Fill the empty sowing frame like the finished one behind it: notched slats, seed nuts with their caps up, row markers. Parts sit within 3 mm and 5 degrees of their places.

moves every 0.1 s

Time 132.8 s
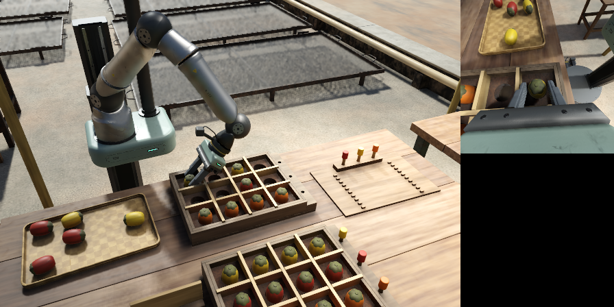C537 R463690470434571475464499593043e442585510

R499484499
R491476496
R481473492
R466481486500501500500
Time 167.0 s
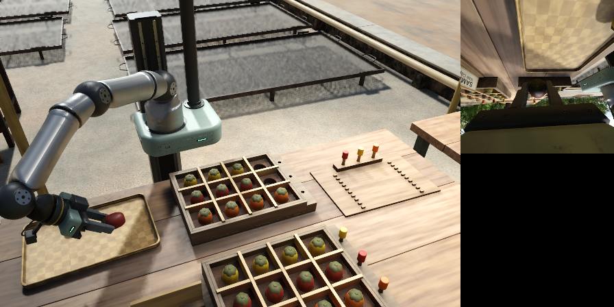C537 R423676412560570538446500584036e400622476

B501570500
B501571500
B502571500
B501569499
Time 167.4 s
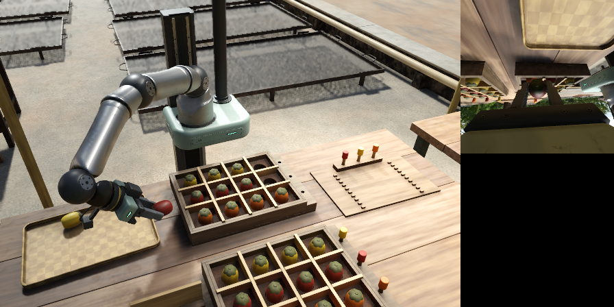C537 R452676423560571538446500584036e429622487

B501568499
B502566500
B501562500
B501557499
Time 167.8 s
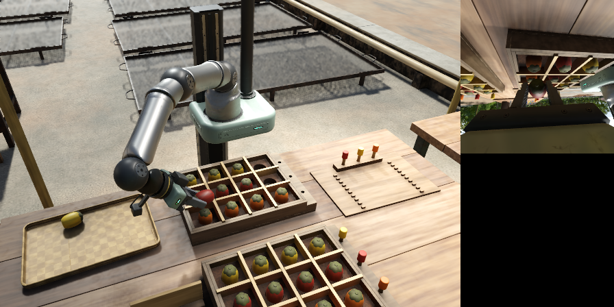C537 R478676434560571538446500584036e456622498

B501553499
B501548500
B501541500
B500534500
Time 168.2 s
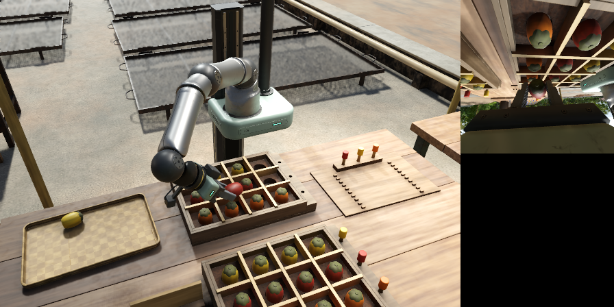C537 R495676440560571538446500584036e476622506

B500528500
B501521500
B501512500
B500504500
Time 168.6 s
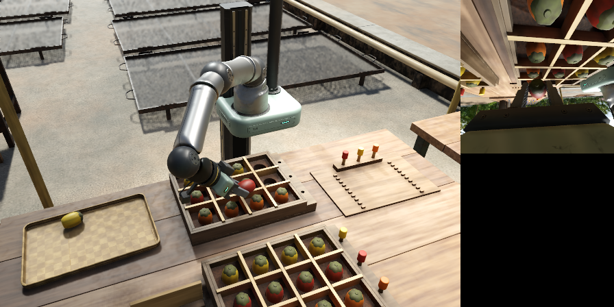C537 R504676443560571538446500584036e485622509

hold
hold
hold
hold
R502498502498500504500
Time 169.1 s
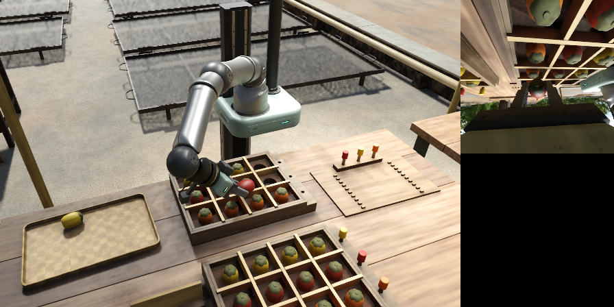C537 R504676443560571538446500584036e484622509

R504496505496501508500
R507495508494502512500
R508497510493502515500
R509498512492502517500
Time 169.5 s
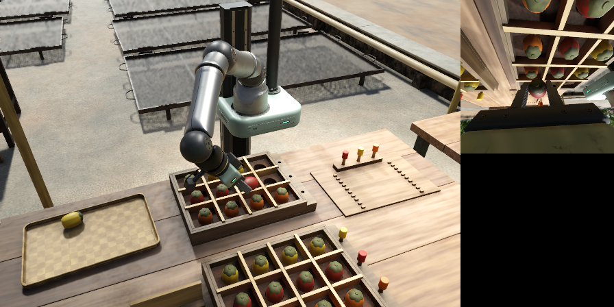C537 R506675446550580532448499586036e488605516

R509498513492502517500
R509498513492501517500
R510498512492501517500
R510499512492502517500
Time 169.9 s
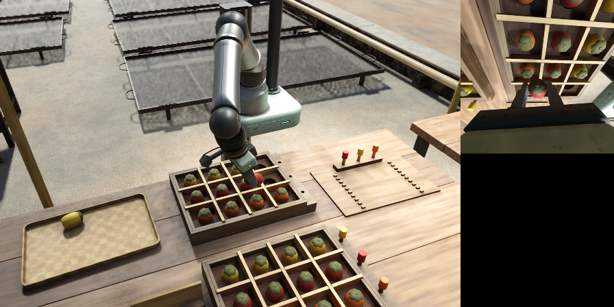C537 R511674452526595518451497587036e498588527

R510499512492502517500
R510499512492502517500
R510500512492502517500
R509500512492502517500
